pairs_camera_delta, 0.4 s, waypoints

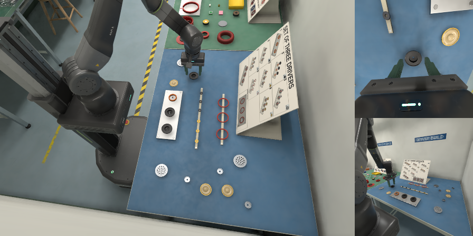R 84 -238 1038, 9 47 88, -99 -7 14, 58. Base. Camera 840, -9 -47 -88

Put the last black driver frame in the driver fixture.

position x=+2 y=+9 z=+13 | base forward=+0 left=+0 turn_left=+0.0
